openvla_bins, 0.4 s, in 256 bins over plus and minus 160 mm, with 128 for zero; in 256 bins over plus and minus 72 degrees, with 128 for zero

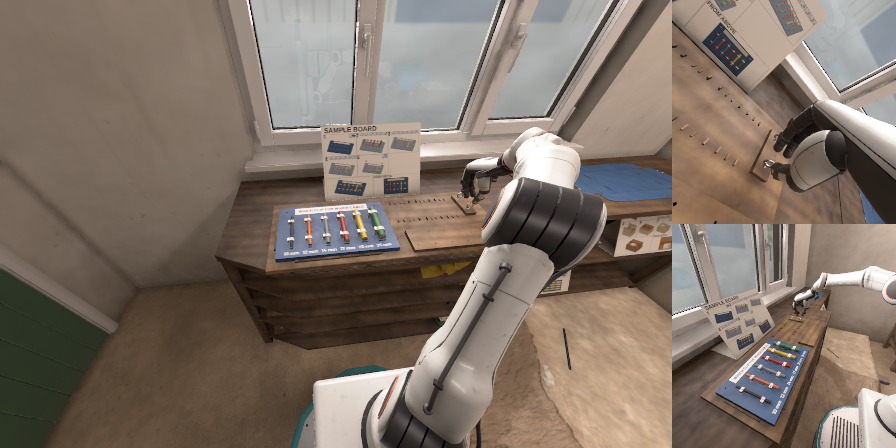R 517 -104 845, 21 68 71, -13 -70 71, 18, tips 21 47 176, 34 86 178, 9 86 178, -14 57 94, -30 56 84. Base. Head -7 42. Camera 578, 0 -74 -67

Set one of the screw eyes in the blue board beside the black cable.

128 146 143 128 128 128 34 128 128 128 128 128 128 128 128 128 128 128 128 128 128 128 128 128 128 128 128
